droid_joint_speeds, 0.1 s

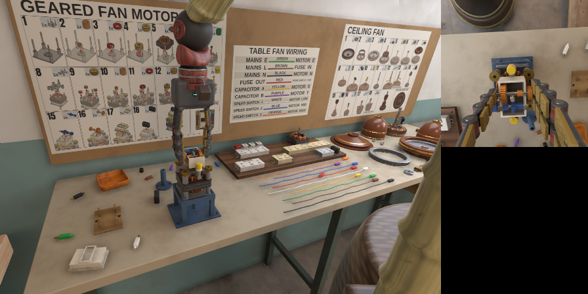R joints -50 13 33 90 1 43 25, 386 433 195, 0 1 -100, -41 91 1, 55. Torso joints 273. Camera -174 368 459, 91 -1 -41, 1 -100 4

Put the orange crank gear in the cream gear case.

[0.00, 0.00, 0.01, 0.00, 0.00, -0.01, 0.00, 0.50, 0.000]
